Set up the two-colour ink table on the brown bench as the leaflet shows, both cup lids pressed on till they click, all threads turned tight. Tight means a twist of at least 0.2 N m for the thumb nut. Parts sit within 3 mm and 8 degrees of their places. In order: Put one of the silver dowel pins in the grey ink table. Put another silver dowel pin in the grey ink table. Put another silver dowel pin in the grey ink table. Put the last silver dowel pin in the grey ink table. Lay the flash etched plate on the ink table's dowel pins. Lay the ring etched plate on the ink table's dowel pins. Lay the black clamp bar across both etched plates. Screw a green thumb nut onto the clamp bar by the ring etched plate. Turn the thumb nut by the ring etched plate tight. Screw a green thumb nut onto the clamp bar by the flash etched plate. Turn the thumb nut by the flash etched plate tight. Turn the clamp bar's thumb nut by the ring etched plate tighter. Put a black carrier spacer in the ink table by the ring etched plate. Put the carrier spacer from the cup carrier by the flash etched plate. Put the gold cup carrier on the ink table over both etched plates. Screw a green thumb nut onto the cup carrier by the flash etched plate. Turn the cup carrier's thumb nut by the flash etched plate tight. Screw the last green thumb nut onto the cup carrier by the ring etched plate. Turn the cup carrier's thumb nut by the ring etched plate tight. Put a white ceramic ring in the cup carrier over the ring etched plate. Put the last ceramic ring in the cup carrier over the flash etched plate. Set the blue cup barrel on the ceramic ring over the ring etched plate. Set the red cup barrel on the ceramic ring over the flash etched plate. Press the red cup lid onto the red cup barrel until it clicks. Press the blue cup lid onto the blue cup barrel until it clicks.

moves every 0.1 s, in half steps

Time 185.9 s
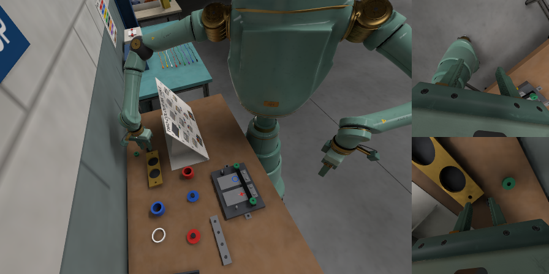C550 R406690395500600499402500522033e428586442 L600670341500600500428500431066e668601360

R480522544
R489520524500502500500
R497510510
hold
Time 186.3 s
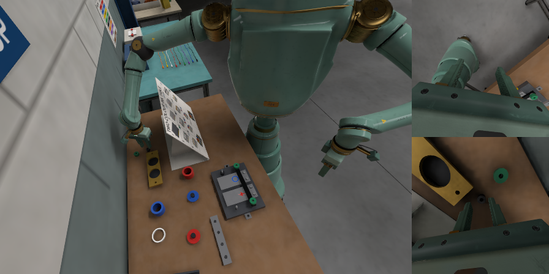C550 R404694400500600499403501523033e428586444 L600670341500600500428500431066e668601360

hold
R500502500
R499520502
R498536503502500501500
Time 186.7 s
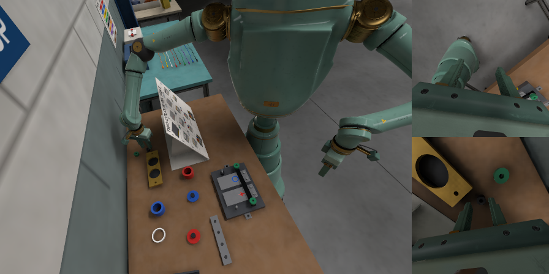C550 R404697400500600499403500523033e429588443 L600670341500600500428500431066e668601360

R498536503
R499528502
R500514500e503504486
Re500496491
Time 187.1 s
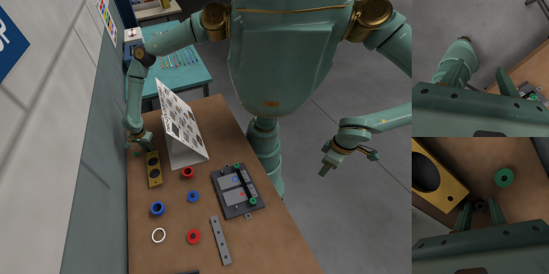C550 R403702400500600499403500523033e430592439 L600670341500600500428500431066e668601360

hold
hold
R500500500500500500466
hold
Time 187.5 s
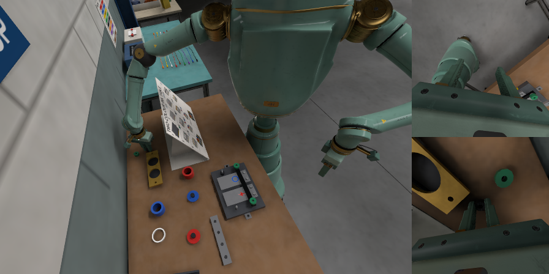C550 R403702400500600500403500523019e430591439 L600670341500600500428500431066e668601360

hold
hold
R500496500
R501480498
R503460495
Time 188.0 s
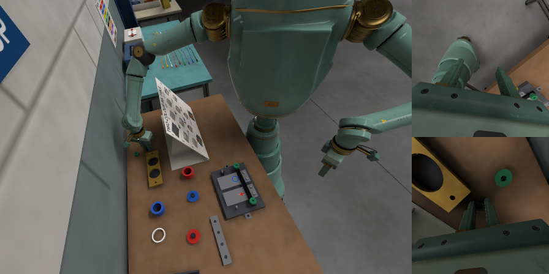C550 R404700400500600500403500523018e429590440 L600670341500600500428500431066e668601360

R507442479500496500500
R516434459500492500500
R527440435500490500500
R534454418500490500500
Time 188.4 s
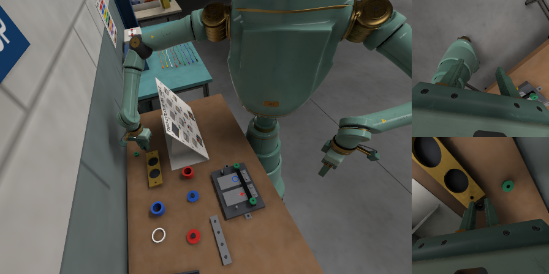C550 R408686389499600499402500517018e428584442 L600670341500600500428500431066e668601360

R537468409500490500500
R538478407500490500500
R540484403500490500500
R540490403500490500500
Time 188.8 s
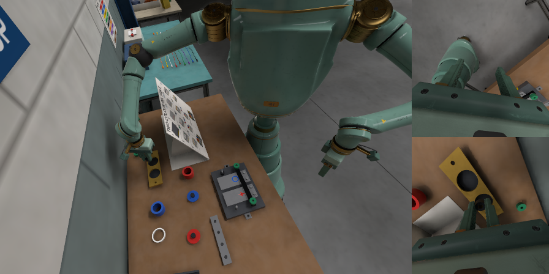C550 R417681368500600499401500510018e430587430 L600670341500600500428500431066e668601360

R539492405500490500500
R542490404500490500500
R547492407500490500500e534510418
R554492411499490502500
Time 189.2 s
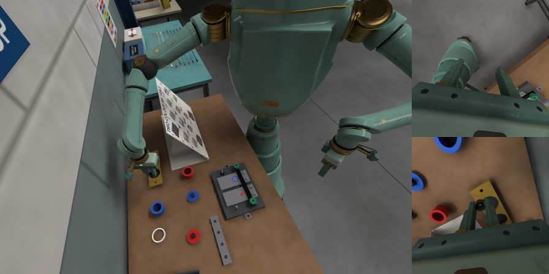C550 R426680347500600500400500502018e436590412 L600670341500600500428500431066e668601360

R562494418499492502500
R571496423499490502500
R579496432500490500500
R585498442500490500500
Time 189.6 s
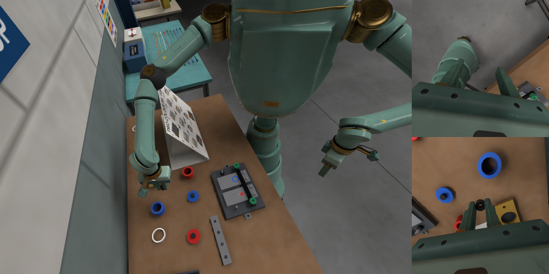C550 R440679333500600500400500496018e446593398 L600670341500600500428500431066e668601360

R594500451498490499500
R594502463497490501500
R598504472500490500500e537500466
R601506479500490500500e539498462
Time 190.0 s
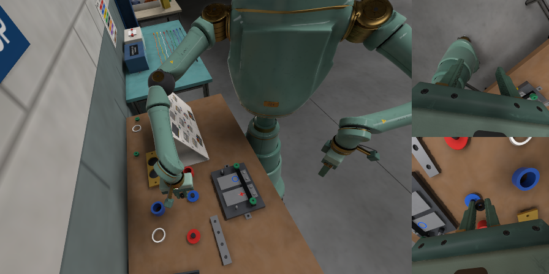C550 R464680323500600500401500487018e455594389 L600670341500600500428500431066e668601360

R606506483500490500500
R603504484500490500500
R605506485500490500500
R602508486500490500500
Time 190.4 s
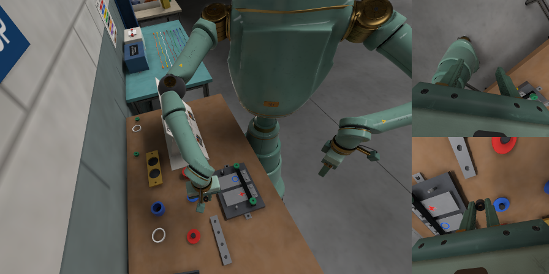C550 R487681319499600500402499480018e464595382 L600670341500600500428500431066e668601360

R604510487501490498500
R599510487500492500500
R589514488498492499500
R575516489498492499500
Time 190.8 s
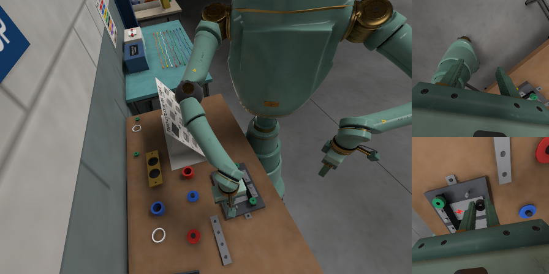C550 R507684316500600500404500474018e478599376 L601670341500600500428500431066e668601360

R550518493
R529518498500498500500
R510510499
R503502499
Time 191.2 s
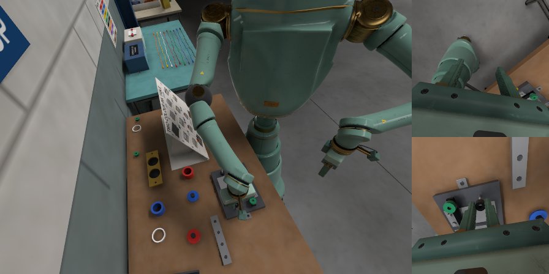C550 R513687315500600500404500472018e486601375 L600670341500600500428500431066e668601360

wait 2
R500500500
R502504501
R502506501
R500506500
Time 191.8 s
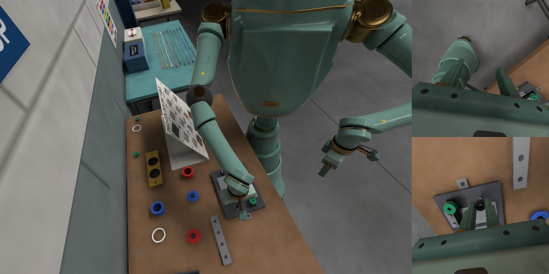C550 R513688315500600500404500472018e487602375 L600670341500600500428500431066e668601360

R500506500
R500508500
R500508500
R500508500
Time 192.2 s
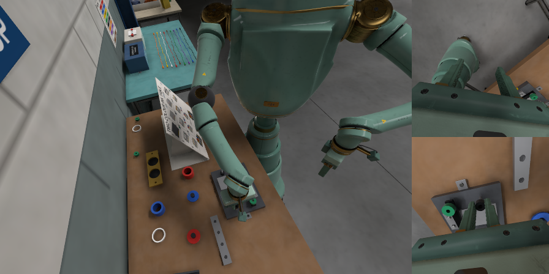C550 R513690315500600500404500472018e488603375 L600670341500600500428500431066e668601360

R502510501
R501510503
R499510502
R500508500
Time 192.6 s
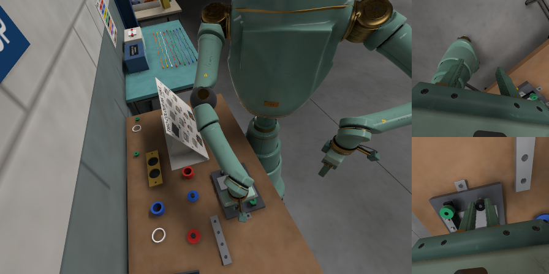C550 R513692315500600500404500472018e490605376 L600670341500600500428500431066e668601360

R502508501
R500508500
R500508500
R500510500
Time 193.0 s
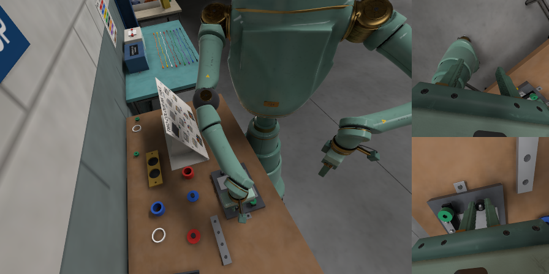C550 R513694315500600500404500472018e492606376 L600670341500600500428500431066e668601360

R500510500
R500508500
R502508501498500499500
R499510502
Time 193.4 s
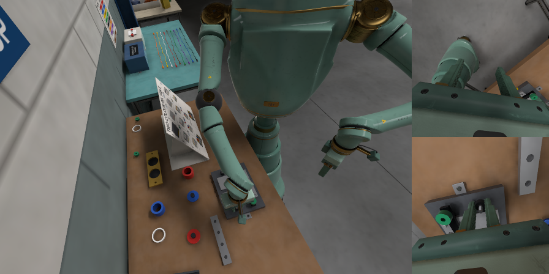C550 R513697315500600500404500472018e494607376 L600670341500600500428500431066e668601360

hold
R500502500
hold
hold
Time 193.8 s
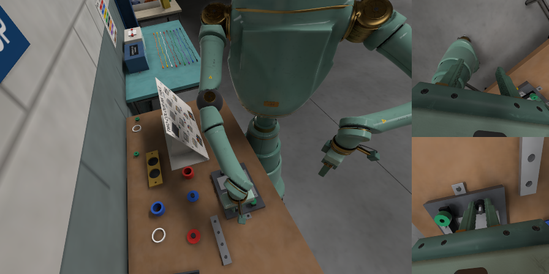C550 R513697315500600499404500472018e495608376 L600670341500600500428500431066e668601360

R500500500
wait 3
R500500500500500500510
hold
hold
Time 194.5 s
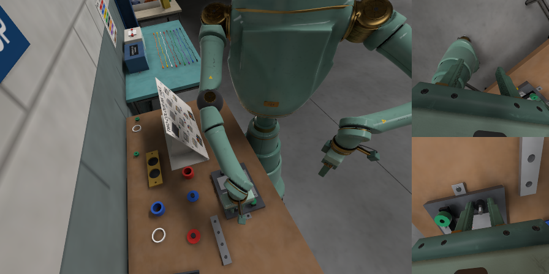C550 R513697315500600500404500472028e495608376 L600670341500600500428500431066e668601360

hold
R499498502
R499482502
R495462502
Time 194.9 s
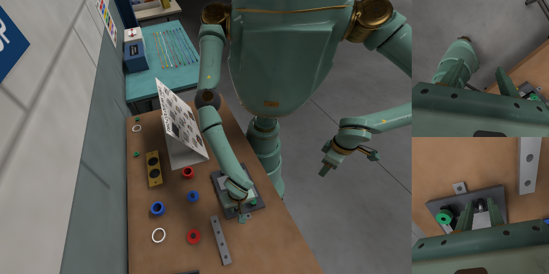C550 R513695315500600499404500472028e493607376 L601670341500600500428500431066e668601360

R474444506
R450436511
R428442515
R410456518
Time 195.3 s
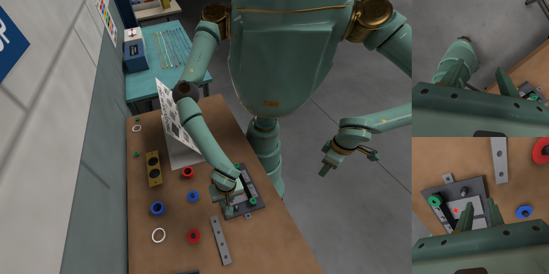C550 R501682317500600499404500472028e476599378 L600670341500600500428500431066e668601360

R401472521
R399484521e435480530
R397490520
R394492521
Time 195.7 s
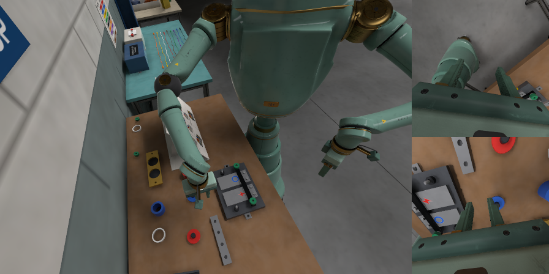C550 R478679322500600499404500472028e460595385 L600670341500600500428500431066e668601360

R397496525
R398498528
R399498533
R402498537
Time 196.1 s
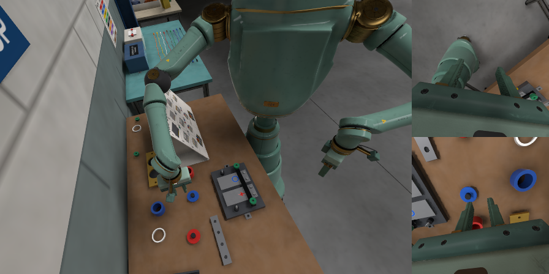C550 R456678328500600499404500472028e450594393 L600670341500600500428500431066e668601360

R406498546
R410500555e457488552
R418502564e457486556
R425502573e458486563
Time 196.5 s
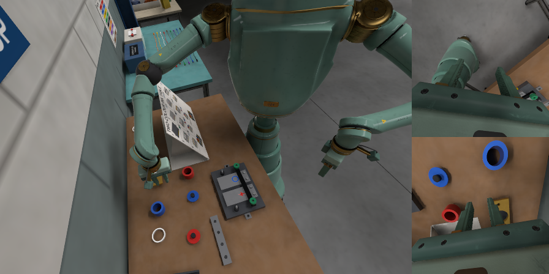C550 R437679341500600499404500472028e441592405 L600670341500600500428500431066e668601360

R434504582
R441506589
R448508593
R452510590
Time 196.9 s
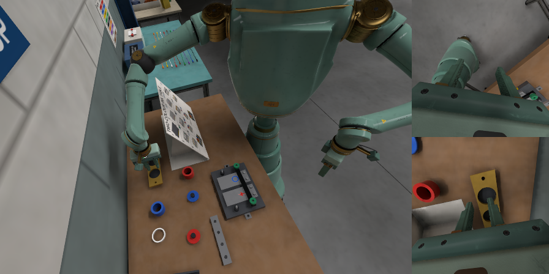C550 R424680361500600499404499472028e433589421 L600670341500600500428500431066e668601360

R456514583
R465516572
R474518550
R483520530
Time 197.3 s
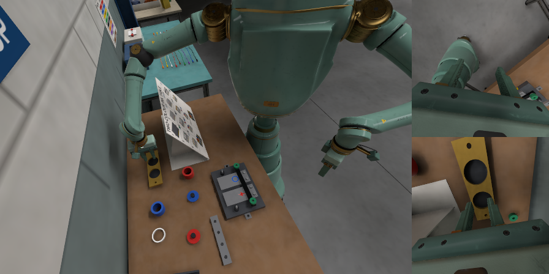C550 R417684374500600499404499472028e430588432 L600670341500600500428500431066e668601360

R493514512
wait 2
R502498501
hold
R501504498500500500540
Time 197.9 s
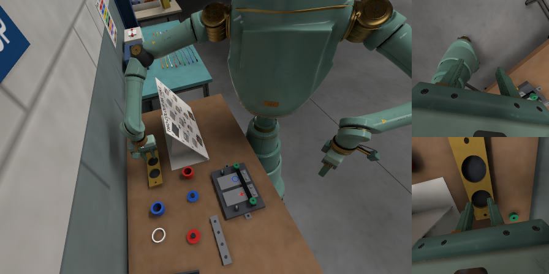C550 R416686375500600499404500472028e430588433 L600670341500600500428500431066e668601360

R503516490500500500540
R506528485500500500540
R507532483500500500511
R504530484
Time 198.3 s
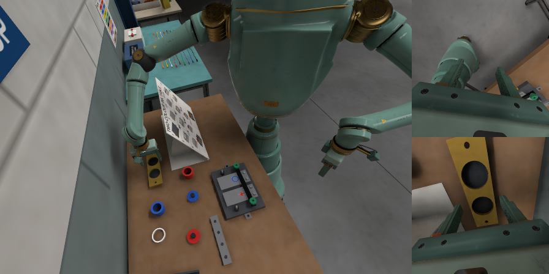C550 R417691372500600500404500472075e432592428 L600670341500600500428500431066e668601360

R504530484
R505528487
R503524495
R502518501
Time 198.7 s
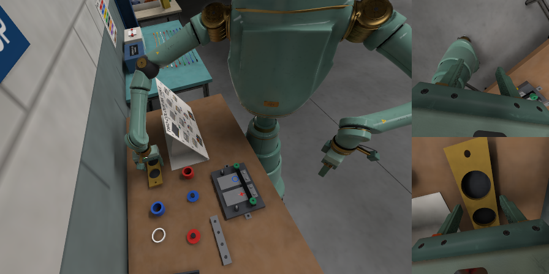C550 R418697369500600500404500472075e434597424 L600670341500600500428500431066e668601360

R499508502
hold
hold
R500500500500500500460
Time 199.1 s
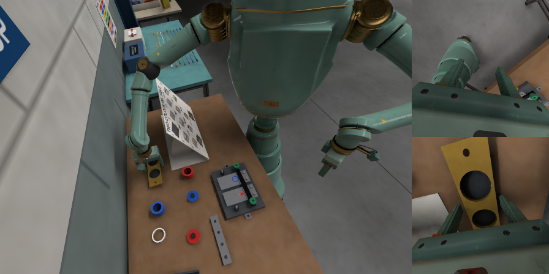C550 R418698370500600500404500472075e435598424 L600670341500600500428500431066e668601360

R500500500500500500460
R502498501500500500460
R502498501499500502490
R500498500500500500490
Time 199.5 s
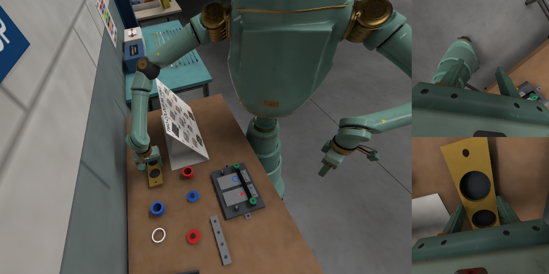C550 R418698370499600499404499472061e435598424 L600670341500600500428500431066e668601360

R501484498500500500490
R504468493
R514456476e492474493
R525450455
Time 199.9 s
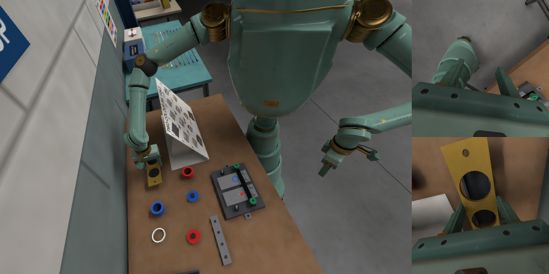C550 R420691366499600499404499472061e433594424 L600670341500600500428500431066e668601360

R538452432
R544460421
R549468417
R553472417
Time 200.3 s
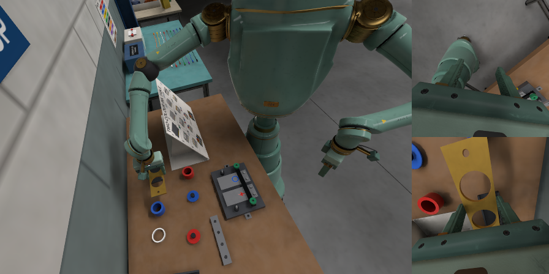C550 R430683349500600500404499472061e437593413 L600670341500600500428500431066e668601360

R564476426
R575480434
R584484448
R591490464e524494461
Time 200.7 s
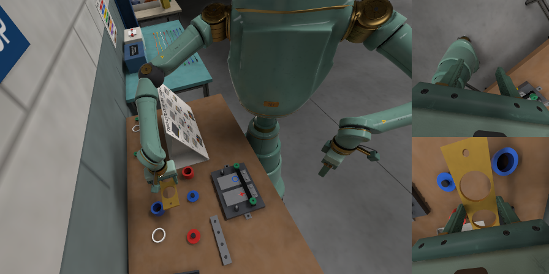C550 R444680337499600500404499472061e443594402 L600670341500600500428500431066e668601360

R598494477
R600498485
R601502495
R599504503
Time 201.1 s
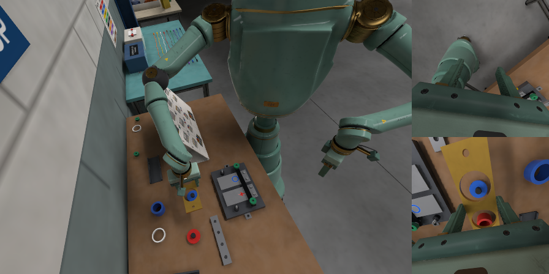C550 R469680333499600499404499472061e448593395 L600670341500600500428500431066e668601360

R600504510
R600506510
R599510512e534504468
R599512512e539508467
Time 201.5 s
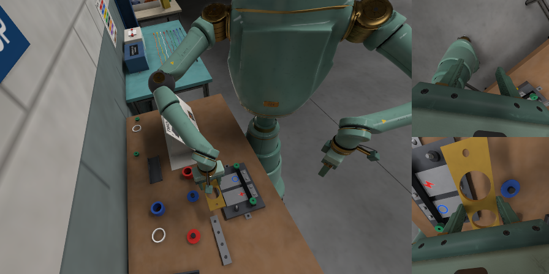C550 R491682335499600499404499472061e454595390 L600670341500600500428500431066e668601360

R591514509
R577516509
R553516507
R532518504
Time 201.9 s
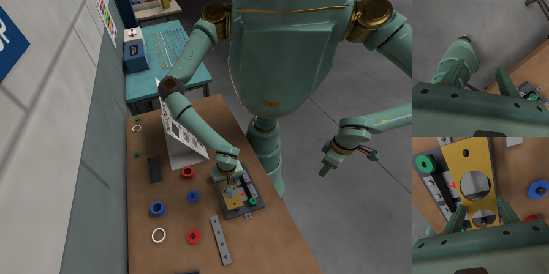C550 R505686336500600499404499472061e463598385 L601670341500600500428500431066e668601360

R512512502
hold
R500498500
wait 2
R502500501
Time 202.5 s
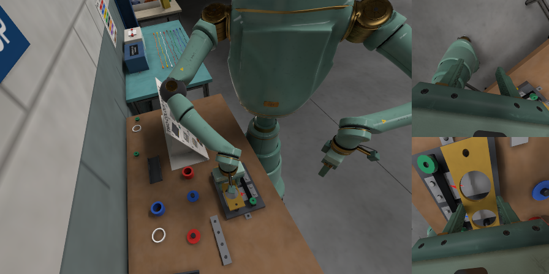C550 R507688336500600499404500472061e464600384 L600670341500600500428500431066e668601360

R503504499
R503506499
R502506501
R500508500
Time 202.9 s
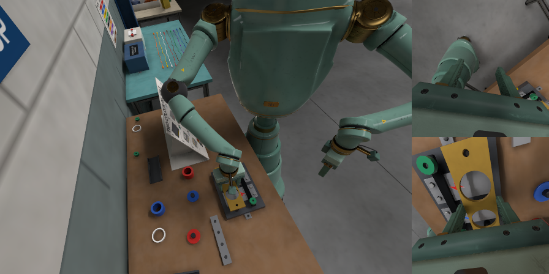C550 R507689336500600499404500472061e465600384 L600670341500600500428500431066e668601360

R500508500
R501508503
R501508503
R500508500
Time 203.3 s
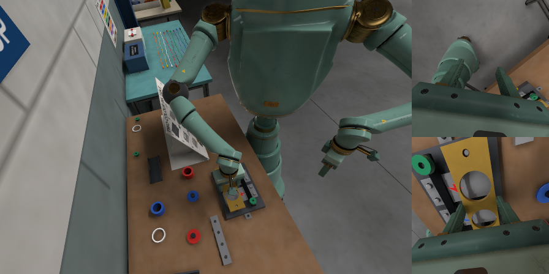C550 R507691336500600499404500472061e466602384 L600670341500600500428500431066e668601360

R500508500
R500508500
R500508500
R499508502
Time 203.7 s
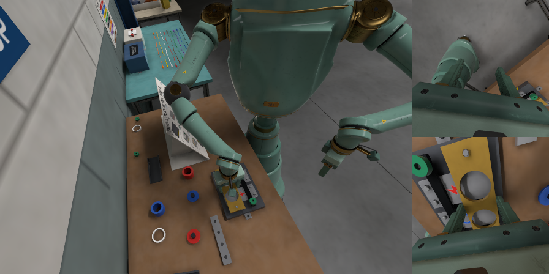C550 R507693336500600499404500472061e467603384 L600670341500600500428500431066e668601360

R499508502
R502506501
hold
hold
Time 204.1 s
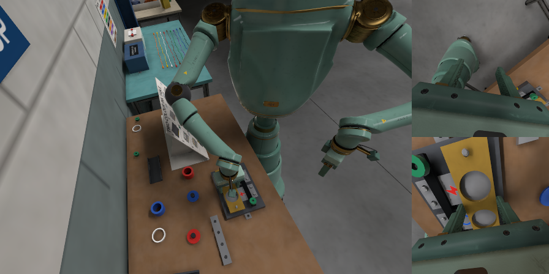C550 R507695336500600499404500472061e467604384 L600670341500600500428500431066e668601360

R500498500
hold
hold
hold
R500498500500500500510
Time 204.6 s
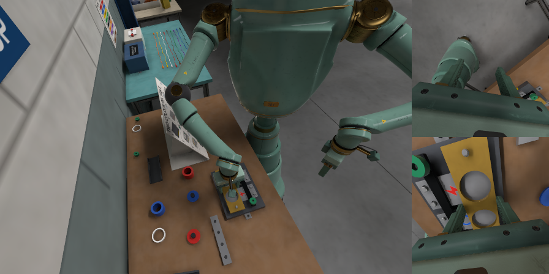C550 R507695336500600499404500472061e467604384 L600670341500600500428500431066e668601360

R500500500500500500508
hold
hold
hold
R496488503500502500500
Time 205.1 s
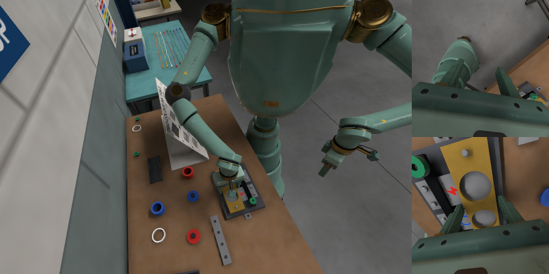C550 R507695336500600499404500472069e467604384 L600670341500600500428500431066e668601360

R487470502500506500500
R468462500498516499500
R444466498497528498500
R426472498496534500500
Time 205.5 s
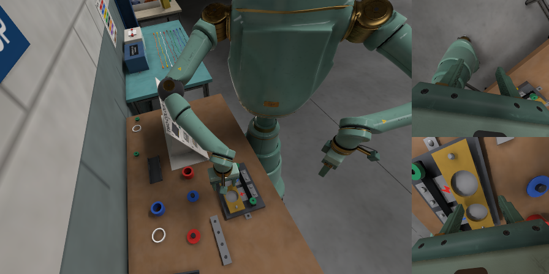C550 R500688336500600498401500484069e460599387 L601670341500600500428500431066e668601360

R423478498496536500500
R421484497496536500500
R420488499496536500500
R418490500495536502500
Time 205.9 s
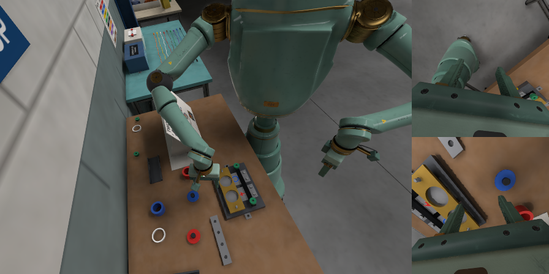C550 R483684335500600494401500512069e451596394 L601670341500600500428500431066e668601360

R419490498495536502500
R419490498495536502500
R418492500496536503500
R418492500496536503500e480486519
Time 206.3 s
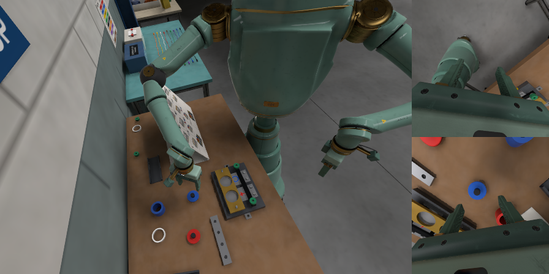C550 R464682335497600491408500539069e445594400 L600670341500600500428500431066e668601360

R420490499496536503500e484486516
R417490502496536503500e485490519
R416492506495536504500e485492519
R420496512495536504500
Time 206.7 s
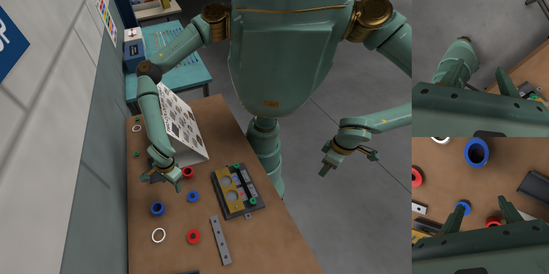C550 R449680335493599490420501560069e441591404 L600670341500600500428500431066e668601360

R420496517495536504500
R422498525495536504500
R424500533497536505500
R427502540498536503500
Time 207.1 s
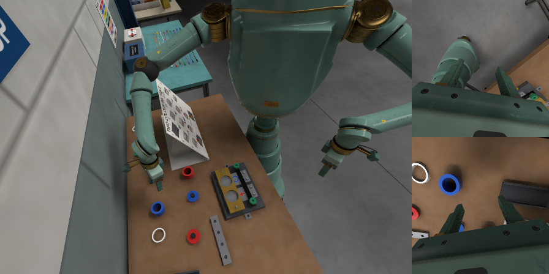C550 R431680340487599489439501580069e438591410 L600670341500600500428500431066e668601360

R429502545498536503500
R435504551497536505500
R441508556499536506500
R443512569500526504500
